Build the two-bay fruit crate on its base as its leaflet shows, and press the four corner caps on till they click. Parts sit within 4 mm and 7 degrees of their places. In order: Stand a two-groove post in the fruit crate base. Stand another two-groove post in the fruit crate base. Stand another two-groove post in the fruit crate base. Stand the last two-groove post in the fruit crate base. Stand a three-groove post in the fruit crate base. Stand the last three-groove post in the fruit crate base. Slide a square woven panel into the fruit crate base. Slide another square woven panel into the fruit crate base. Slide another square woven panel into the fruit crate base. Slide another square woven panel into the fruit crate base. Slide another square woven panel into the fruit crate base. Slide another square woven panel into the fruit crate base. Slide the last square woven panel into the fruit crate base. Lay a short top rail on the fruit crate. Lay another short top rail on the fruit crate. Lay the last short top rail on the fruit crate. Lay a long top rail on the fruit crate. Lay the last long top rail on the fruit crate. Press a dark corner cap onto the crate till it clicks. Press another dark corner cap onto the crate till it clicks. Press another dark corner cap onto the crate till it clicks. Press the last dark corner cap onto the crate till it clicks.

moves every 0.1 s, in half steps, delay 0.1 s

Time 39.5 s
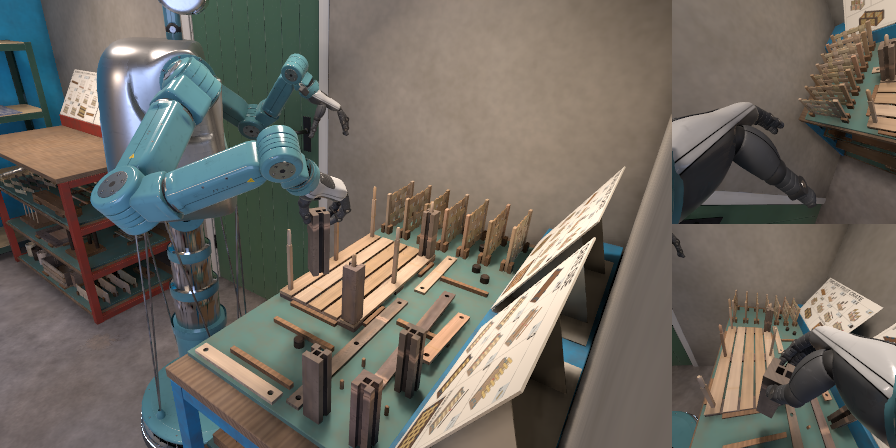C525 R492588452481589542591501541031t515523624i522570625m504570625e414571424 L496582598500600500407500462096t515512623i521394624m504394625e431580626

R460464578502460501500e524488490
R460466578502460501500e526486489
R460466578502460501500
R462472575502464501500
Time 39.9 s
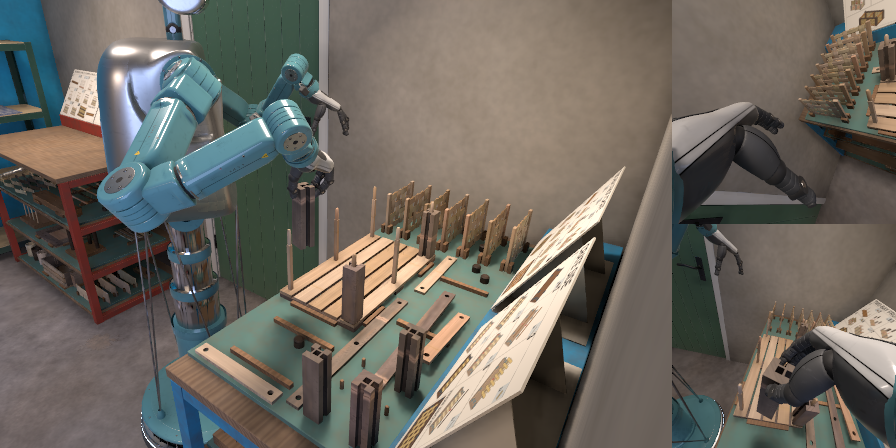C525 R483581468469589535576501565031t516523624i521570625m504570625e418568422 L496582598500600500407500462096t515512623i521394624m504394625e431580626

R464480569502474501500
R470494554502484501500
R480510537
R489516519502498501500
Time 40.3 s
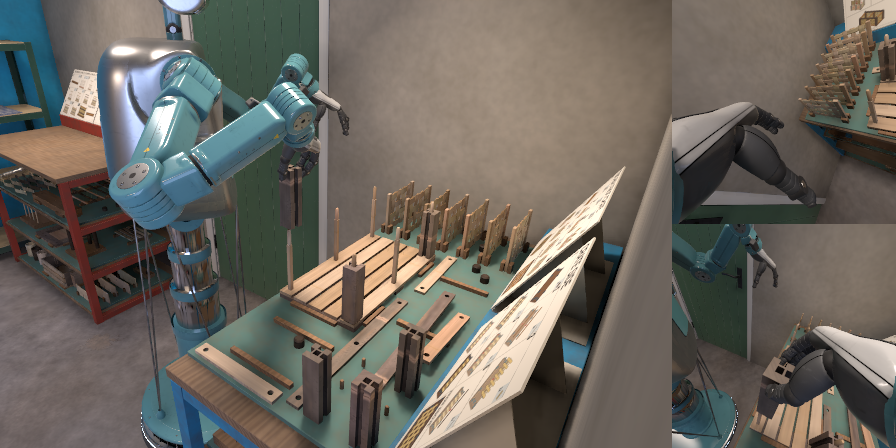C525 R476577482463589528561501579031t516523625i521570625m504570625e423566421 L496582598500600500407500462096t515512623i521394624m504394625e431580626

hold
Rt500512497i500493498
hold
hold
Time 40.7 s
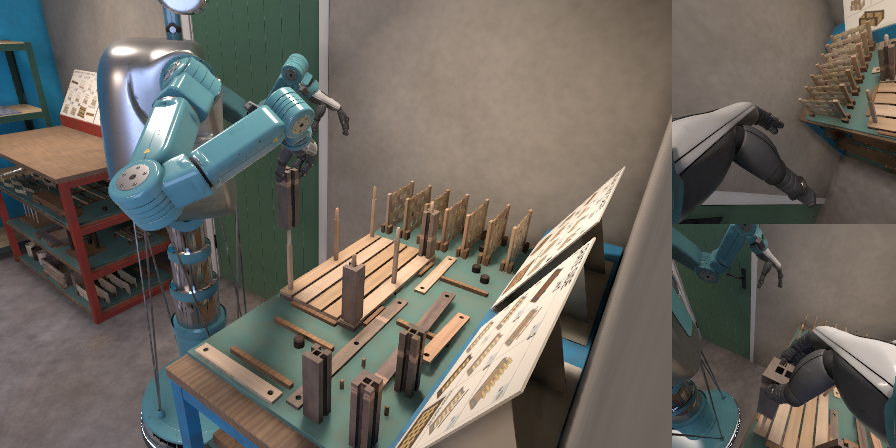C525 R474579484462588528560501580031t516523624i521570625m504570625e422567421 L496582598500600500407500462096t515512623i521394624m504394625e431580626

R501502498501496498500
R499504497504492497500
R499506497
R501510498
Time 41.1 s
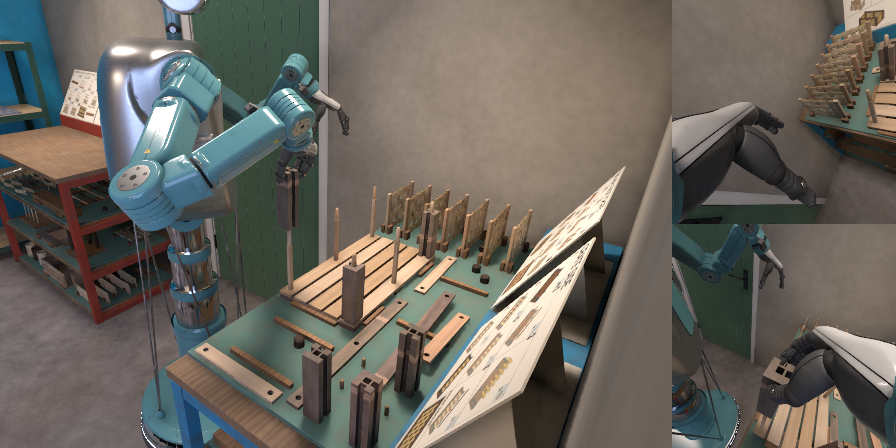C525 R475579484462588528558499581031t516523624i521570625m504569625e422567421 L496582598500600500407500462096t515512623i521394624m504394625e431580626

R500516500
R500520500
R500526500
R500530500
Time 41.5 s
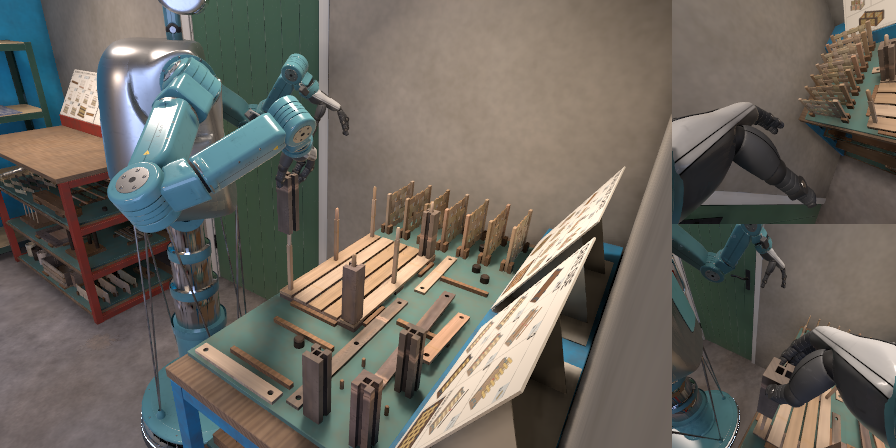C525 R474582484462588528558499582031t516523624i521570625m504569625e421569422 L496582598500600500407500462096t515512623i521394624m504394625e431580626

R500532500
R500532500
R500532500
R500532500498500499500e490500501
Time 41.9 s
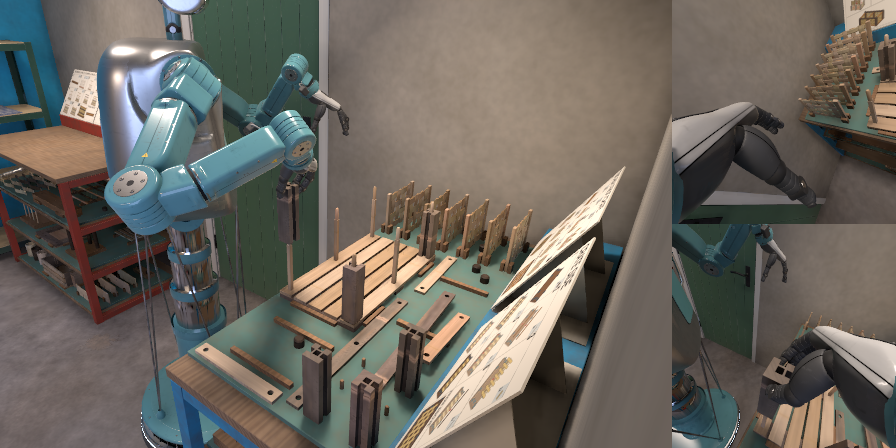C525 R474588484462588528558499582031t516523624i521570625m504569625e419570423 L496582598500600500407500462096t515512623i521394624m504394625e431580626

R500542500
R500556500
R500574500
R500586500
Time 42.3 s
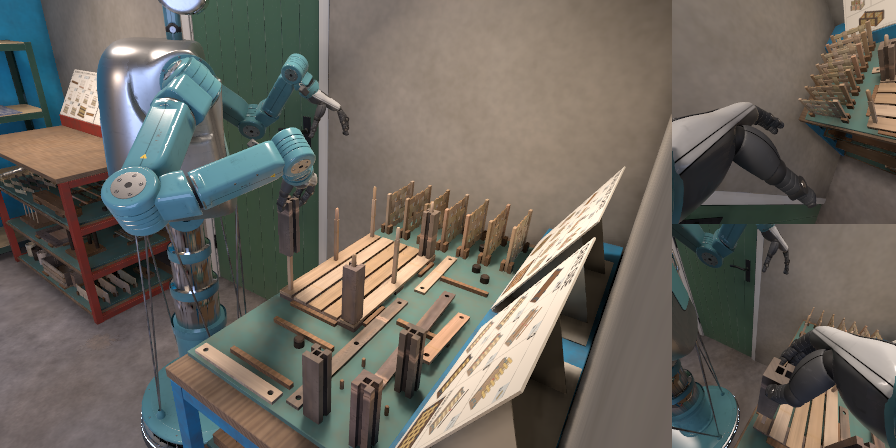C525 R475596484462588528558499582031t516523624i521570625m504569625e416572424 L496582598500600500407500462096t515512623i521394624m504394625e431580626

R500588500
R500582500
R500566500
R500548500
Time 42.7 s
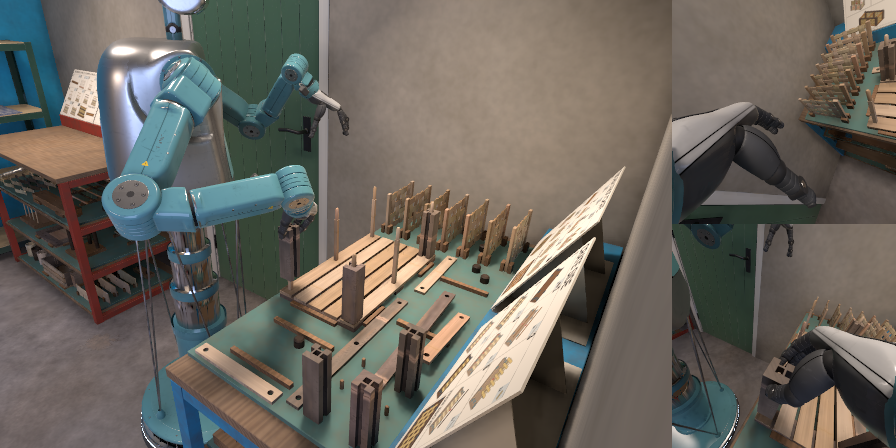C525 R474614484462588528558499582031t516523624i521570625m504569625e414576427 L496582598500600500407500462096t515512623i521394624m504394625e431580626

R500530500t499512497m499495499
R500516500
R502506501
R501502498
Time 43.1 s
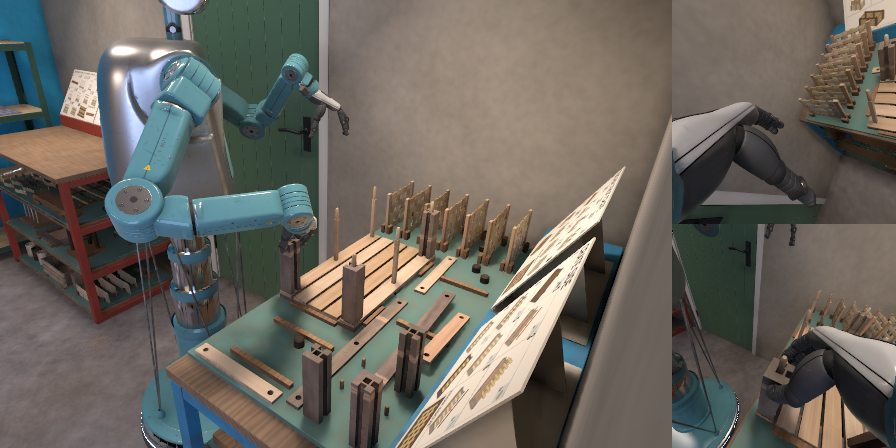C525 R474623484462588528558499582031t515523624i521570625m504570625e413578429 L496582598500600500407500462096t515512623i521394624m504394625e431580626

R501502498
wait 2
Rt500506499i500497499m500497499
Rt500501500i500500501m500499500
Rt500499500i500501500m500501500
Rt500498500i500501500m500502500
Rt500498500i500502500m500502500
Rt500497500i500503500m500503500
Rt500496500i500505500m500506500
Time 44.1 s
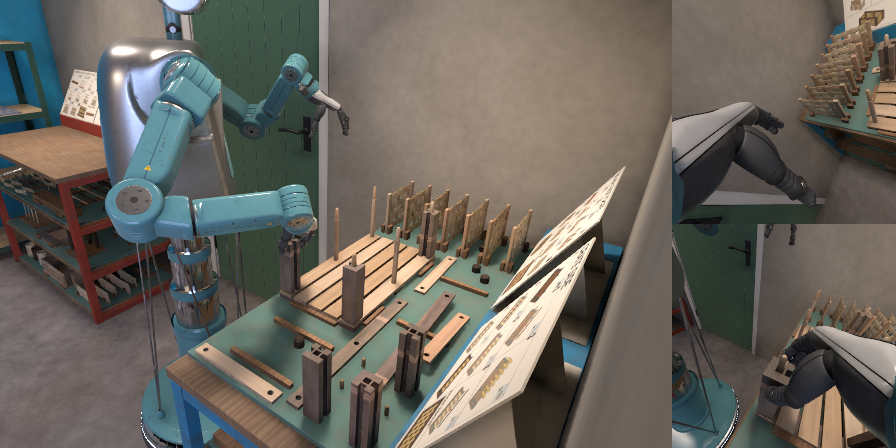C525 R475623484462588527558499582036t516521624i521572625m503572626e413578429 L496582598500600500407500462096t515512623i521394624m504394625e431580626

hold
Rm501503500
hold
R500490500t500497500i500503500m501502499
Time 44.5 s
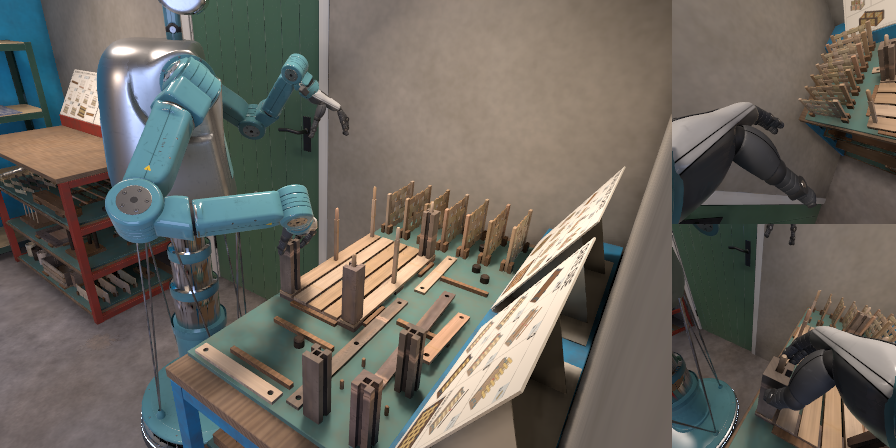C525 R475623484462588528558499582045t515517624i521577625m504577626e413578429 L496582598500600500407500462096t515512623i521394624m504394625e431580626

R500472500
R500454500m500502500
R500442500
R500444500
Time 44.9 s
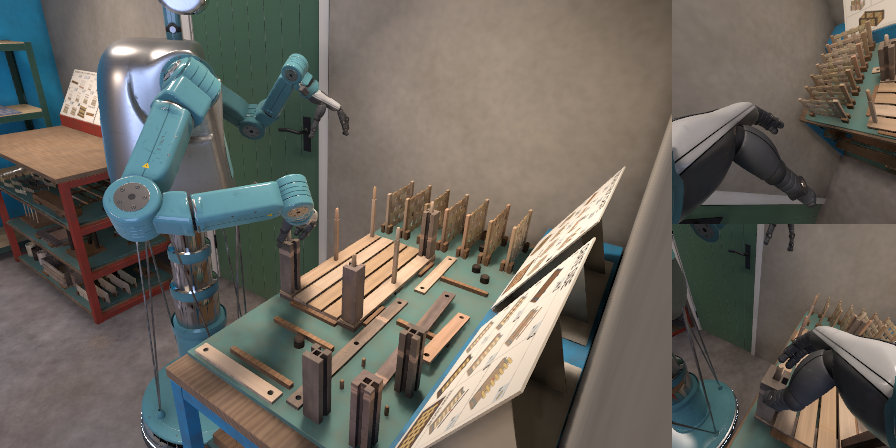C525 R475617484462588527558499582049t515515624i521579625m504579625e413577428 L496582598500600500407500462096t515512623i521394624m504394625e431580626

R500456500
R500472500
R500486500
hold
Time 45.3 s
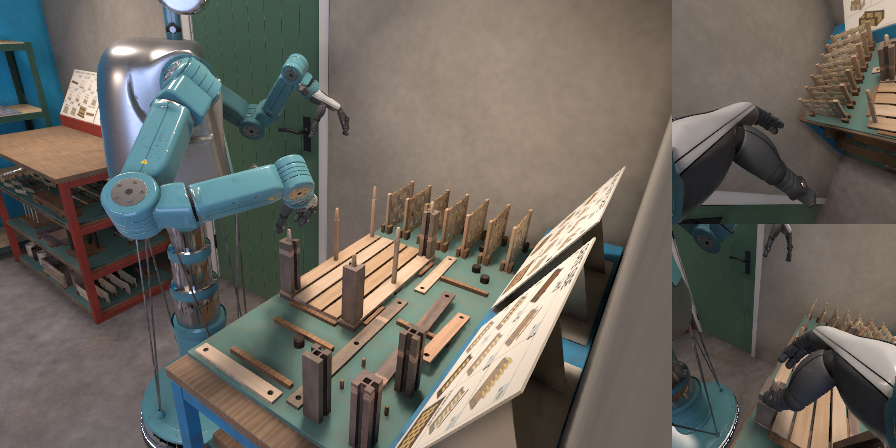C525 R475608484462589527558499582050t515515624i521579625m504580625e414574426 L496582598500600500407500462096t515512623i521394624m504394625e431580626

hold
hold
Re500512509
Re496540528
Re496562548
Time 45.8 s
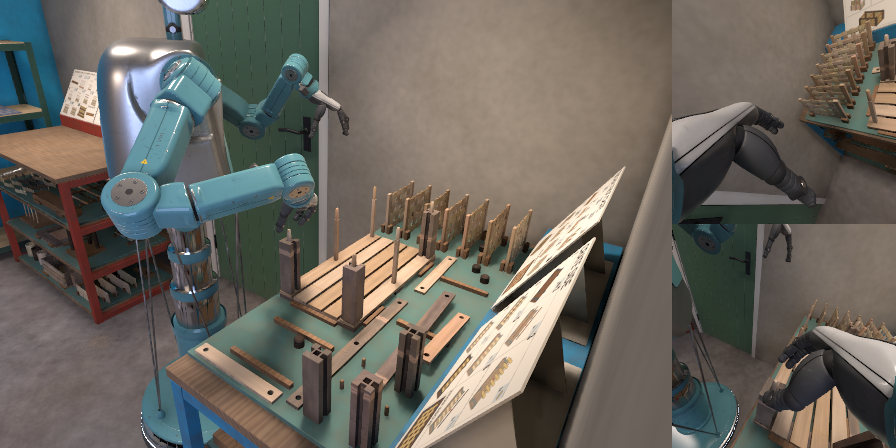C525 R475608484462588527558499582050t515515624i521579625m504580625e414575426 L496582598500600500407500462096t515512623i521394624m504394625e431580626

Re501568557
Re507564563
Re510560565
Re512546552
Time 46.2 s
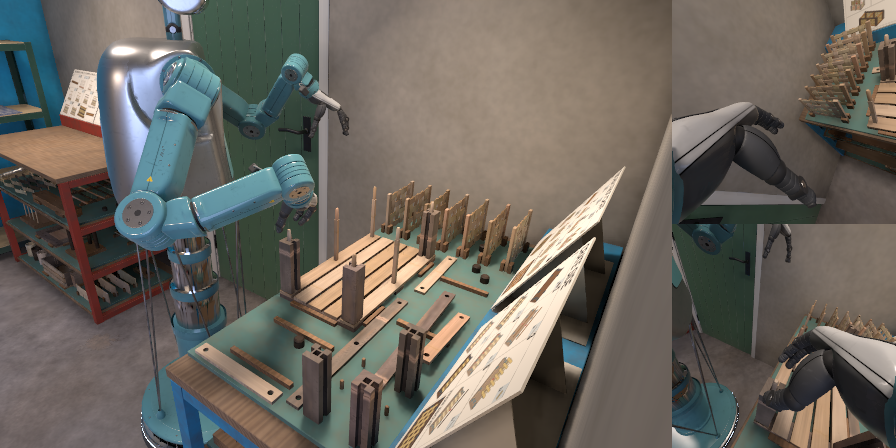C525 R475608484462588528558499582050t515515624i521579625m504580625e414588438 L496582598500600500407500462096t515512623i521394624m504394625e431580626

hold
R500500500500498500500
R500500500
hold
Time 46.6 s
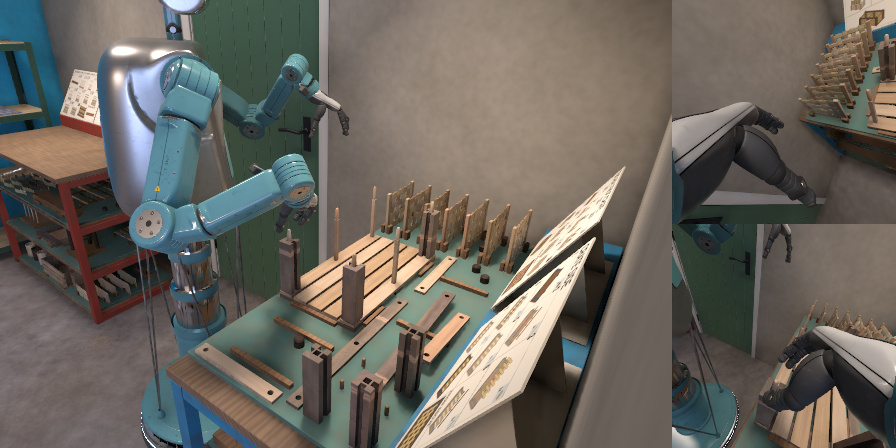C525 R475608484462588528558499582050t515515624i521579625m504580625e416594444 L496582598500600500407500462096t515512623i521394624m504394625e431580626

hold
R504486489500502500500e502486483
R509474471500506500500e501468460
R519474444497514501500e493452446
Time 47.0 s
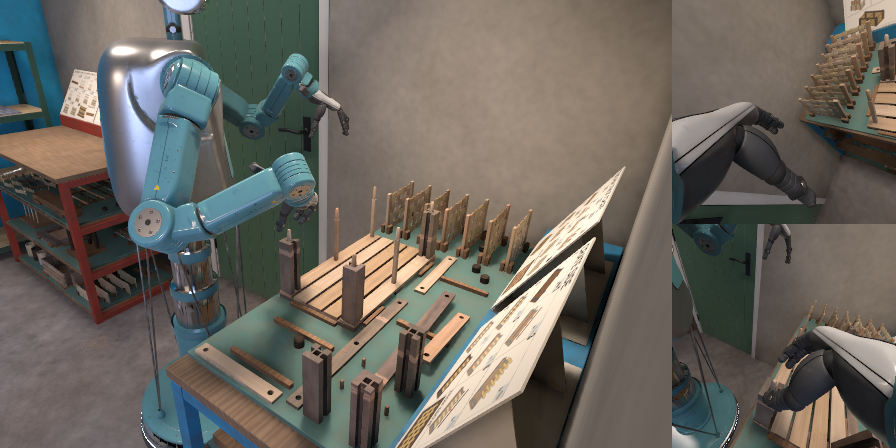C525 R475607483462588528558499582050t515515624i521579625m504580625e416593443 L496582598500600500407500462096t515512623i521394624m504394625e431580626

R527484426496524500500e489460458
R530494416496532500500
R528500415494538499500
R528504415494540499500
